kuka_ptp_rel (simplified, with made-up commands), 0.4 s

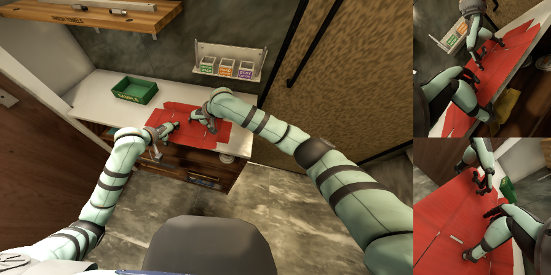R joints 68 22 -51 86 73 -76 16, 540 64 811, 13 -5 -99, 37 93 0, 59, tips 13 -9 102, 13 88 104, 5 37 63. L joints 16 24 -8 125 51 -80 24, 487 166 801, 26 -14 -96, -85 44 -29, 32, tips 13 -9 91, 13 -70 92, 5 -37 63. Torso joints 180. Base. Camera 174 5 1284, 54 4 -84, 6 -100 -1

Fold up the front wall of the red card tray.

R: PTP_REL {A1 -0.06, A2 0.00, A3 -0.03, A4 0.00, A5 -0.04, A6 0.06, A7 -0.03}
R: GRIP(43.6)
L: PTP_REL {A1 5.14, A2 0.43, A3 0.83, A4 -0.57, A5 4.76, A6 -9.28, A7 5.62}
L: GRIP(31.6)
